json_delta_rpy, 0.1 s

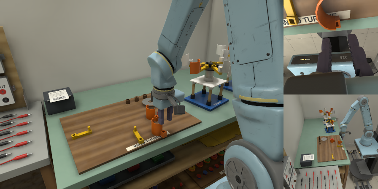R 389 -13 83, 1 1 -100, 11 -99 -1, 26. Base. Camera -38 291 417, 80 -43 -42, -48 -87 -3

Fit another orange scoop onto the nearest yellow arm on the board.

{"arm": {"position": {"x": -0.2, "y": -0.4, "z": -4.3}}}
